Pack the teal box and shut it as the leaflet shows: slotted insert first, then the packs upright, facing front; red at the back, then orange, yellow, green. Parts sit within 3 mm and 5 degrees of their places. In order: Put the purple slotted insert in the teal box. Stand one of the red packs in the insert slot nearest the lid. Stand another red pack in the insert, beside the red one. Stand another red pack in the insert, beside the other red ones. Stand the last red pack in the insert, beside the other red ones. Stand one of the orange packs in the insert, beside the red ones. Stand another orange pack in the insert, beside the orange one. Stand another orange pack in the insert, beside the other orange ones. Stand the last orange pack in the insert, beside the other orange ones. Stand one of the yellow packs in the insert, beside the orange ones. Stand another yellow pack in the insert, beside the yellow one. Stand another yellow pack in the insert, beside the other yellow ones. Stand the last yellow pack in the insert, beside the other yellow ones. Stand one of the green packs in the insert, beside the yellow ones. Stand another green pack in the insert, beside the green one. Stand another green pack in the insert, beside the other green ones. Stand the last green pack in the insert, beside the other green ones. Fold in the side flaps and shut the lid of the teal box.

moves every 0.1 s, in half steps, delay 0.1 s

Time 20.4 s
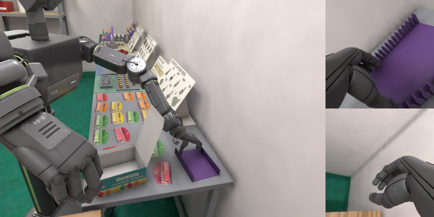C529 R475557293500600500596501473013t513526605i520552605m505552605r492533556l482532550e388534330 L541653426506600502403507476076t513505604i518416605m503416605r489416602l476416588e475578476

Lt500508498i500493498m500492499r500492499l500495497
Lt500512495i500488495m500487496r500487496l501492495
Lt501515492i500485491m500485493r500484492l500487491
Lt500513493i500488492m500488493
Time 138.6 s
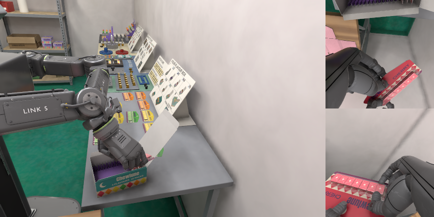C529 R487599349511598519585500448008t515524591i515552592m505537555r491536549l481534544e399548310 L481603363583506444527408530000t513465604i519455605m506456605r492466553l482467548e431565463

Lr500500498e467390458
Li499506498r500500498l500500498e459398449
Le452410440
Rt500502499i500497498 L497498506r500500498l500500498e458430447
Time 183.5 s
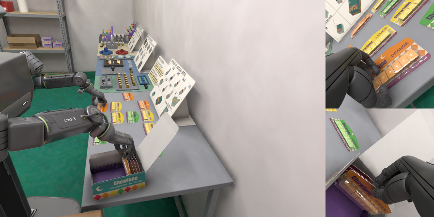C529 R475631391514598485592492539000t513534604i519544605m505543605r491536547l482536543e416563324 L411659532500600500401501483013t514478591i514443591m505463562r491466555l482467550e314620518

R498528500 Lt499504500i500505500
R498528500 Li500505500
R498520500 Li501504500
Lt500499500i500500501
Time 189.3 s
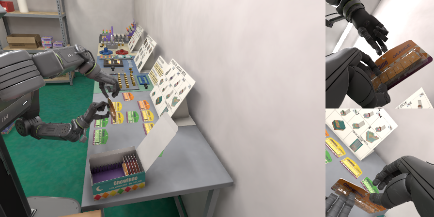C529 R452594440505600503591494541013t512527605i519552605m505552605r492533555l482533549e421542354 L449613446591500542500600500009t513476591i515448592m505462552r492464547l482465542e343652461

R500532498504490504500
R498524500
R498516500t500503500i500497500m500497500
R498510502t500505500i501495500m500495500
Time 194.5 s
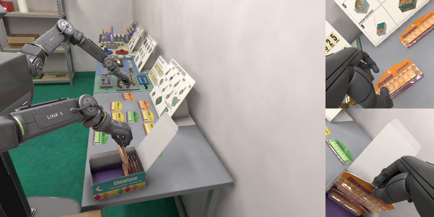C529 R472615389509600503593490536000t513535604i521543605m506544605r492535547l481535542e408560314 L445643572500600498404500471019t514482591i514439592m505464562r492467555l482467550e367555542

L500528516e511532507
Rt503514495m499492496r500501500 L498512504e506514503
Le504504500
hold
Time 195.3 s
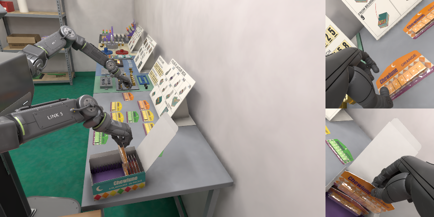C529 R472616388509600503593490535000t513535604i521543605m507544605r492536547l481535542e409560314 L445648574500600500404500471019t514482591i514439592m505464562r492467555l482467550e369559543

R496522500494506495500 L496536500
R496530500 L496536500
R496540498 L498532498
R498544498 L498526498
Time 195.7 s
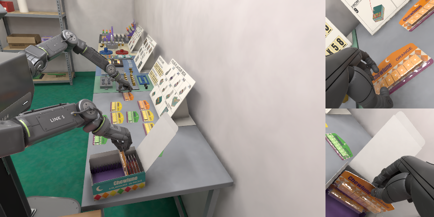C529 R472622388512599499594489533000t513535604i521543605m507544605r492536547l481535542e410562315 L445655575500600500404500471019t514482591i514439592m505464562r492467555l482467550e369564544

R498544498 L498522498
R498536498e509514509 L496514498
R498526498 L496508500
R498514498
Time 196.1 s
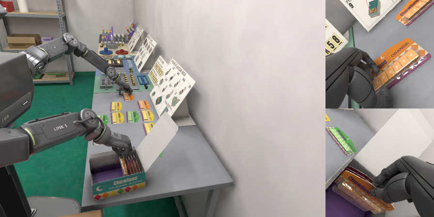C529 R472630388512599499594489533000t513535604i521543605m507544605r492536547l481535542e411567316 L445659574501600500404500471019t514482591i514439591m505464562r492467555l482467550e370568545

hold
Li499500501
hold
Lt499499500
Lt500497500i500502501
R498502500500498502500 Lt500495500i500504501
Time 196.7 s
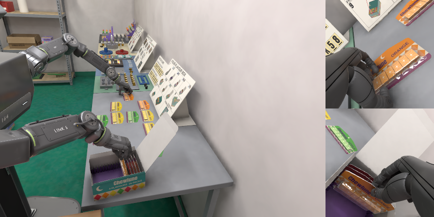C529 R472630388512599499594489533000t513535604i521543605m507544605r492536547l481535542e412567316 L445659575501600500404501471018t514482590i514440591m505464562r492467555l482467550e370569545

R500508500500496502500
R500516500 Li500504500
R498522500 Lt500503500i501504500
R498526500 L496502498t500503500i501504501
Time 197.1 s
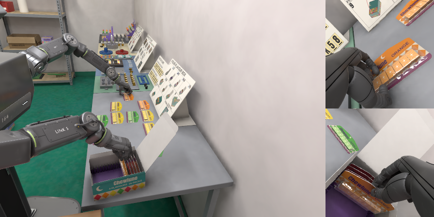C529 R472632388511599499593490534000t514535604i521543605m507544605r492536547l481535542e412568316 L445659575501600500404501471012t514478590i514443591m505464562r492467555l482467550e370569545

R498524500 Li501504501
R498516498 Li500504501
Li500504501
Li500504501
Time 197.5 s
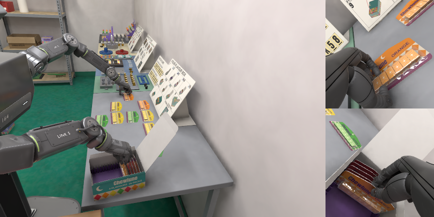C529 R473636388511599499593490534000t514535604i521543605m507544605r492536547l481535542e412570316 L445659575501600500404501471012t514481590i515449591m505464562r492467555l482467550e370569545

Lt500498500i500501500
Lt500494499i500503498m500500498r500500498l500500498
R498500500t502511496i498495498m498494497 L496498498t501491498i501505497m500500497l501500498
Rt501504499i499498499m499498499 L496480498i501506497r500500497
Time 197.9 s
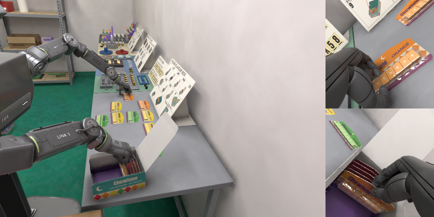C529 R472636388511599499593490534000t514535604i521543605m507544605r492536547l481535542e412570316 L445659575501600500404501471010t514479590i515450591m505464562r492467555l482467550e370569545

R500502500t500499500i500501500m500501500 L499458494t500495498m500500497l501500498
Rt500499500i500501500m501501500 L501420476i502508495r500500498
Rt500498500i500502500m501502500 L501396454502502498500m500500497r500500498l500500498
R496492496t500498500i500502500m501502500 L499396419505512489500
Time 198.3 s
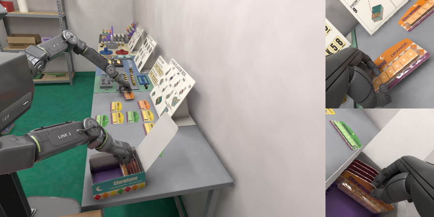C529 R473637389511599499593490534000t513533605i521545606m507545605r492536547l481535542e413571317 L445653573501600500404501471008t515477591i515449592m505464558r492467552l483467547e370562544

R496482498t500495500i500506500m500506500r500499501l500500501 L500414391509520477500i501508496m500500497r500500498l500500498
R496470504t500494500i500508500m499508500l501498502 L500436373508528465500
R492456513t500495500r500498505l500499503 L503452367507532458500m500500498r500499498l500499498e478454483
R484438534m499503500r500499504l501499505 L503462366505534454500e472484497
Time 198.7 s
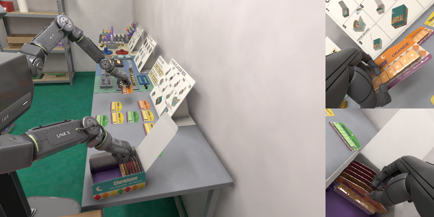C529 R472634388511599500593490534010t513528605i520550605m507551605r492535548l482535543e412569316 L447637557513599504403514481008t514477591i516449592m505464555r492467550l482467545e369543538

R475420560500498502500 L503466366503532452500e475504507
R464412583m499500500r500500502l501499503 L501472365502528450500m500499499r499499499l500499499e480526516
R461410596502496502500t499501500i500498500m499498500l500499502 L503474364500524446500
R456416606504496502500r500500502e528444572 L503478364498520443500
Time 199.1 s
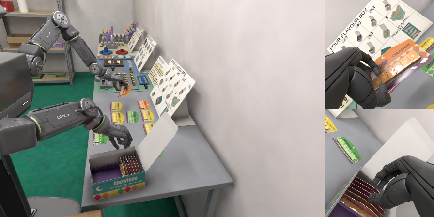C529 R468619400510599500593491535015t513526605i520554605m506554605r492534552l482533548e416560324 L449630530545589502411545502008t514476591i516449592m505463553r492466548l482466543e364543538

R453420609504496504500l500500501 L504478362497512441500
R453422613502496504500r500500502 L502478361495504441500r500499499
R453424613502496504500 L502478361495496441500
R453430609e516456592 L501480363496486443500
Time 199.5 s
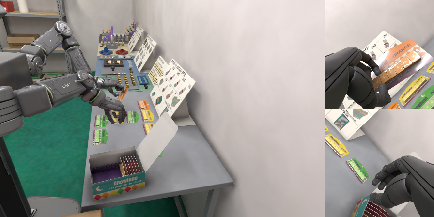C529 R460605420508600501593492537013t512527605i520552605m505552605r492534554l482533550e420550339 L451625505573568498432573506008t514476591i516449591m505463553r491465547l482465543e363565545

R456438602504496502500e508458587 L499480367498478443500
R463452578 L499478367500472446500
R474466553 L499476363502468446500
R485480526 L500476357504466448500e502750321
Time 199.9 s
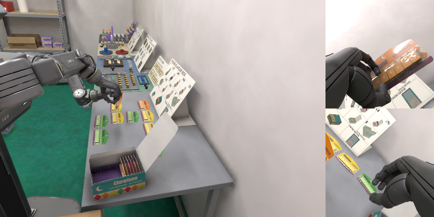C529 R453595437506600502592493539013t512527605i520552605m505552605r492534555l482533550e421545350 L452622485590543507457590500008t514476591i516449592m505463553r491465547l482465543e360604541

L498478355505464452500e498710288
L494478360509464459500e498656282
L489476368510466463500e505604299
L484476392507476471500e509560346
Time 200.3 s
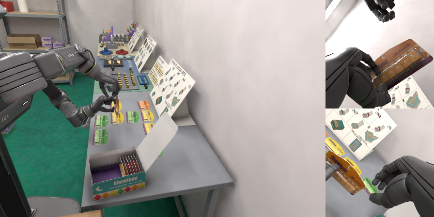C529 R452593440506600503592493539013t512527605i520552605m505552605r492534555l482533550e421543354 L452617458594512532488599497008t514476591i516449592m505463553r491465547l482465543e360647498

L485480420506484479500e504532392
L489488454
hold
R498500500
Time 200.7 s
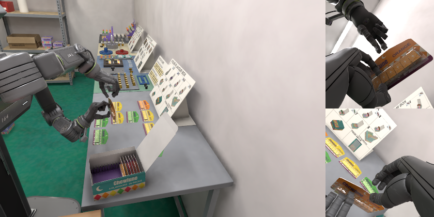C529 R452593440506600503592493539013t512527605i520552605m505552605r492534555l482533550e421543354 L450613446591500542500600500008t514476591i516449592m505463553r491465547l482465543e361651485

hold
hold
hold
R500510496502494500500
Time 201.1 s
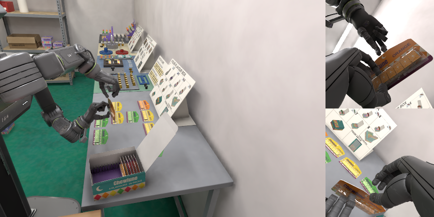C529 R452593440506600503592493539013t512527605i520552605m505552605r492534555l482533550e421543354 L450613445591500541500600500008t514476591i516448592m505463553r491465547l482465543e361651484

R501522494506490503500
R501530494506490503500
R498530496
R498524498502498500500
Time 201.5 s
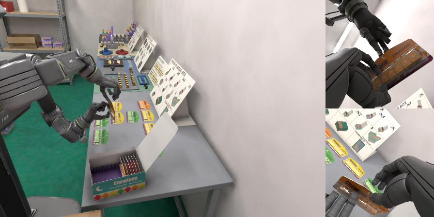C529 R452598439505600506590493543013t512527605i520552605m505552605r492534555l482533550e423547351 L450613445591500541500600500008t514476591i516448592m505463553r491465547l482465543e361651484

R498516500t500503500i500497500m500497500
R498510500t500506500i500495500m500495500
R498508500i499494500m500495500
Rt500506500i499494500m500495500
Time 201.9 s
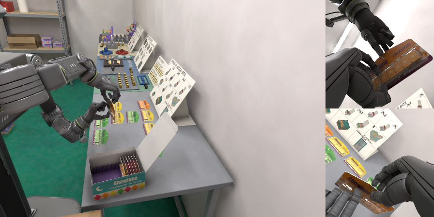C529 R452600439505600506590493543005t512530605i520548606m505548605r492534555l482533550e423548351 L450613445591500541500600500008t514476591i516448592m505463553r491465547l482465543e361651484

Rt500505500i500494500m500495500
Rt500502499i500498499m500499499
Rt501508497i499496498m500497498 Lt500497498i500506497
R496500498t502513495i498494497m500495497r500500498l500500498 L498498496t500499499i500502499
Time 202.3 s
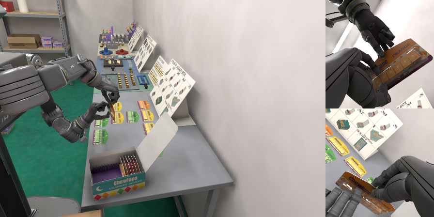C529 R452601439505600506590493543000t512533605i520544606m505545605r492534555l482533550e423549351 L450613445591500541500600500008t514476591i516448592m505463553r491465547l482465543e361651484

R497500494t502516494i498494497m500494497l501500498 L497500494500498500500t500501500i500499500
Ri499495497r500500498 L491500491t500502500e492504485
Rt502517493i499494497m499493497r500500498l501500498 L481500490t500502500i500498500e482504484
Ri499494497r500500498 L463500486t500503500i500497500e469504488
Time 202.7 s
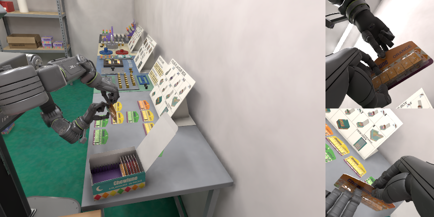C529 R452601439505600506590493543000t512534605i520542605m506544605r492534553l483533548e423549350 L449613444591500542500600500011t514478591i516447592m505463553r491465547l482465543e360652483

R498498498i499495498r500500498l500500498 L445502488t499505500i499493500m500500501r500500501l500500501
R502502484 L442514516t500503500i499493500m500501505r500502503l501502502
R506506464t504517494r499500498l500500498 L452526553500502500500m500501506r500501505l500501504
R514514431 L474532590497514508500m500501506r500501503l500501503
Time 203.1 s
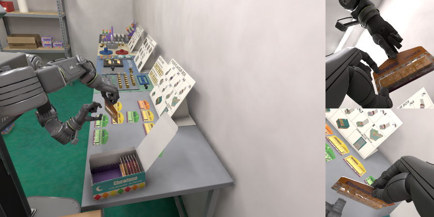C529 R453601436505600506590493543000t512534605i520541605m506544605r492534550l483533545e423550348 L439616446591500542499600500018t514482591i515439592m505464557r492466550l482467545e351651486

R521522404498502498500i498496498r500500498l500501498e477514415 L496530608494530517500i499500500m500500504r500500502e461446645
R528528380498506498500e467518400 L515524612493542527500m500500503r500500502l500500501e475418668
R529530370498508498500e459524397 L526516606494550534500l500500501
R533532367498508498500t504517493r500501499l500501499e453532396 L533512598498554538500r500500502l500500501
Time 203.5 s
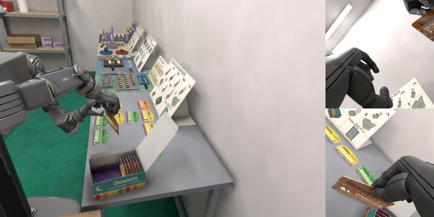C529 R457605419506600506591492542000t512534605i519541605m506544605r492534548l482534544e420552335 L440621463596512523488599498018t514482591i514439592m505464562r492466553l482467547e346643506

R535534367496508498500e449532404 L536510593499554540500r500500502l500500501
R540534374496508496500e449534416 L538508593503552543500l501500501
R541532388e455528435 L538508593505548545500l501500501
R535526419498504498500r499501499l500501500 L535504582507540543500r500500501l500500501
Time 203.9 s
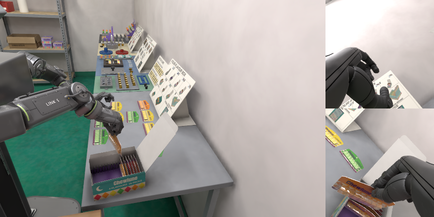C529 R465612394509600504592490537000t512534605i519541605m506544605r492534548l482535543e409559315 L447625481591540487461592509018t514482591i514439592m505464562r492466555l482467549e351603542

R527518453 L532502570510532539500l500500501e628242529
R523512474 L533502564512526538500e614284491
R515506488 L539502583515518542500e580320467
L543504599519512548500e557354456
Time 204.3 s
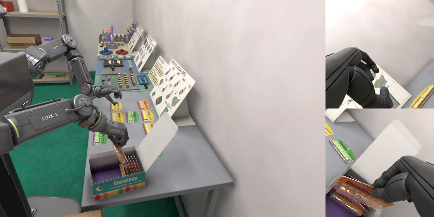C529 R470615387509600504593491536000t512534605i519541605m506544605r491535547l482535543e407561312 L453627493574562474443579524018t514482591i514439592m505464562r492466555l482467550e371563544

L544504608522500555500
L546506608522486557500
L547510604520472557500
L547512600516464552500e549446455
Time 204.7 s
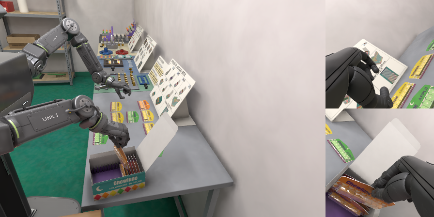C529 R470615387509600504593490536000t512534605i519541605m506544605r491535547l482535543e407561312 L459630510553583483422555530018t514482591i514439592m505464562r492466555l482467550e376547538

L544514594510456549500e560456450
L544516592507452547500e570468448
L542522589503448545500e574486452
L542528589501448542500
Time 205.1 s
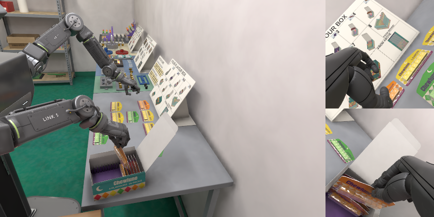C529 R470615387509600504593490536000t512534605i519541605m506544605r491535547l482535543e407561312 L467635530523597499403523505018t514482591i514439592m505464562r492466555l482467550e388540529

L541538585498450538500
L537546579496454532500
L525550559496466522500
L514544538499480512500
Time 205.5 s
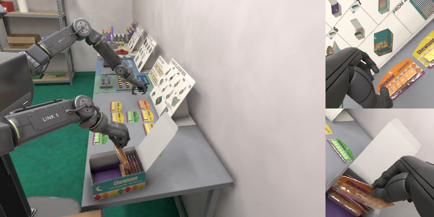C529 R470615387509600504593490536000t512534605i519542605m506544605r491535547l482535543e407561312 L473642543503600500402503480018t514482591i514439592m505464562r492466555l482467550e396545527

L506528519
hold
L500500500500498498500
hold
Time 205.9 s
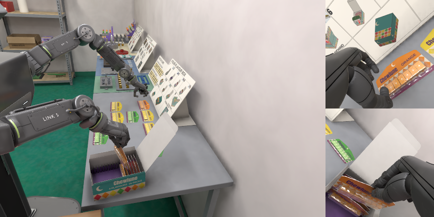C529 R470615387509600504593490536000t512534605i519542605m506544605r491535547l482535543e407561312 L474647547499600500403499475018t514482591i514439592m505464562r492466555l482467550e399551527

hold
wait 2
R496510500496514502500 L498510498
R496518502494526501500 L498522498
R496522502494530503500 L498532500
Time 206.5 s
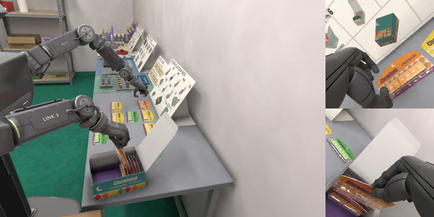C529 R470616387509600503593491534000t512534605i519542605m506544605r491535547l482535543e407561312 L474648547500600500403500474018t514482591i514439592m505464562r492466555l482467550e400552527

R498522502494526501500t505517493i499496498m499492496r500501500 L498536502
R498530500496516502500 L498536500
R498538500 L498532498
R498544498 L498526498
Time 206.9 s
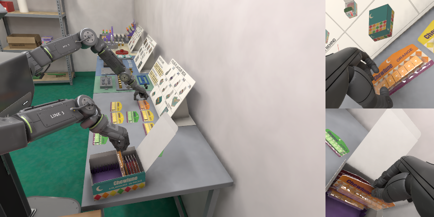C529 R470620388507600498598493519000t512534605i519542605m505544605r491536547l482535543e411562316 L474654547500600500403500474018t514482591i514439592m505464562r492466555l482467550e402556527

R496544498 L498522498
R496536498e507514507 L496516500
R498526498 L498508500
R498514500
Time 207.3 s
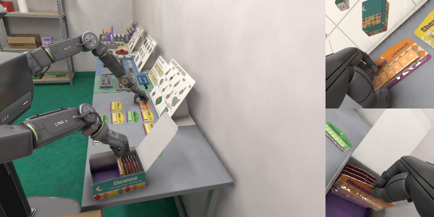C529 R470628387507600497598493519000t512534605i519542605m505544605r491536547l482535543e412566317 L475659547500600500403500474018t514482591i514440591m505464562r492466555l482467550e403560527

R498506500 L496502498502502500500
hold
hold
hold
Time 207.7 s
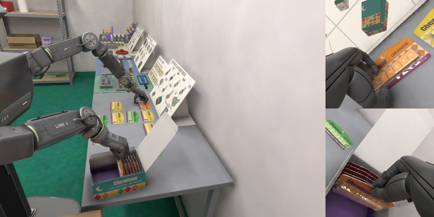C529 R470630387507600497598493519000t512534605i519542605m505544605r491536547l482535543e413567318 L474659547500600500403500475018t514482591i514439591m505464562r492466555l482467550e404560527

R498502498500496500500 Lt500495500i500505501
R498508498502492500500
R498516498
R498522500500496500500 Li501505500
R500526500 Lt500502500
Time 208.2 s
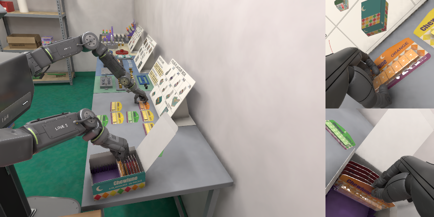C529 R470632387507600498597493522000t512534605i519542605m505544605r491536547l482535543e412568317 L474659547500600500403500475012t514478591i514444591m505464562r492466555l482467550e404560527

R500526500 L498502500t500504500i500505501
R498518500 Lt500502500i500500501
R498508500 Lt500497499i500502499r500500499
Lt501493498i501504498m500500498r500500497l500500498
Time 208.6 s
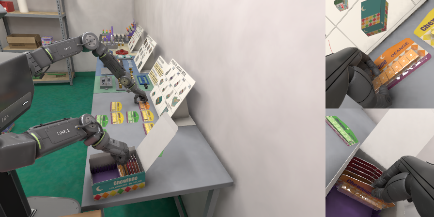C529 R470636387507600498597494522000t512534605i519542605m505544605r491536547l482535543e413570317 L475659547500600500403500475011t514480590i515448591m505464562r492466555l482467550e404560527

Lt501491497i501506497m500500497l501500498
Lt501493498
Rt503513495i499497499m499494497 L498498498t501492498i501508497m500500497r500500498l501499498
R498500498t501505499i500499500m500498499 L498480498r500500498l500500498
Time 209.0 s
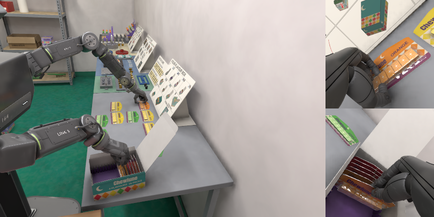C529 R470636387507600498597493523000t512534605i519542605m505544605r491536547l482535543e413570317 L474659547500600500403500475008t514476590i515448591m505464559r492466553l482467548e404560527

R498502498t500499500i500501500m500501500 L496456498m500500497r500500498l500500498
R498502498t500499500i500501500m500501500 L495416489500504496500
Rt500499500i500502501m500502500 L491390475501510492500m500500497r500500498l500500498
R496492498t501499500i500504501m500503500 L484390448504524482500
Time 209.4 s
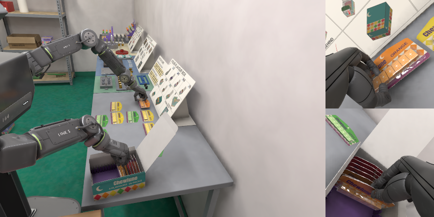C529 R470637388507600498597494523000t512532605i519542605m505545605r491536547l482535543e413571317 L474652547501600500403501475008t515476591i515448591m505464556r492466551l482467546e402555527

R496482500t501495499i500508500m500506500r500499501l500499501 L476410425507538473500
R496468504t501493499i500512499m500508500r500500503l500500502 L470436406506550464500t500493497m500499499r500499498l500499499
R495456511i500509499m500505500r500499503l500499503 L467456398503554460500e447478522
R486438535500498500500t500497500i500505500r500498504l501498505 L468470394499552458500e443506538
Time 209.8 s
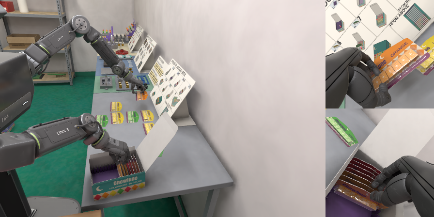C529 R470634388507600498597493523010t513528605i519549606m505551605r491535548l481535544e413569317 L472636535516599503401516496008t515476591i515448591m505463554r492466549l482466544e394540525

R477422560502496500500r500498504e516452532 L466478393493550453500e446526546
R470412585502492500500i501499500l500500502 L466480391490546451500
R468414591502490500500r500500502l500500501 L468484396486540450500
R474442568r500500502l500500501 L478490425488526464500m500499499r500499499l500499499e454568551
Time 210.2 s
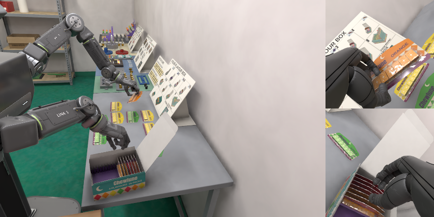C529 R466620399507600499596493526016t513525605i520554605m505553605r491533553l482533548e416560324 L466630514546589490415546526008t514476591i515448591m505463554r492465548l482466543e383544533

L488494462e442574552
Le434576549
L497496494498502498500e437578541
R495492507500498500500t500501500 L494494485497502494500e446578532
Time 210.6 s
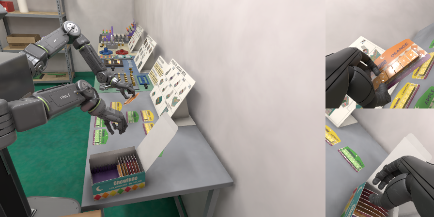C529 R464614406507600499596493528016t513525605i520554605m505553605r491533555l482533549e417558327 L465629507554582483424557531009t514476591i515448591m505462553r492465547l482465542e373556542

R483468542502494500500t500506499i499497499m500497499 L485488452491506477500e457580525
R471442581502490500500t500501500i499500500m500499500l501500501 L475480415485506458500
R462428606502488500500t500505498i499497499m500497499l501500500e521454579 L468478392480496447500
R457428614502488500500t500498500i500500501m500500501e520454587 L464476387478482443500e422732491
